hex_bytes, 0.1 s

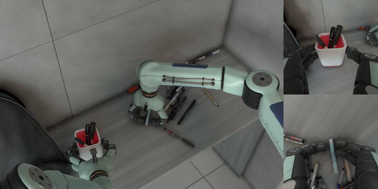R 25 1103 796, -1 100 0, -93 -1 38, 21, tips 0 -21 158, 15 20 160, -15 24 160. L -185 1033 631, -29 41 86, 95 0 32, 77, tips 0 51 177, 15 -48 178, -15 -48 178. Camera 1105, 0 76 65, 100 0 0

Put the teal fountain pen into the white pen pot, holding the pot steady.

7FE8048077F980A803DD88008008008008008008008008008007FE7FF801800800979800800800800800800800800800
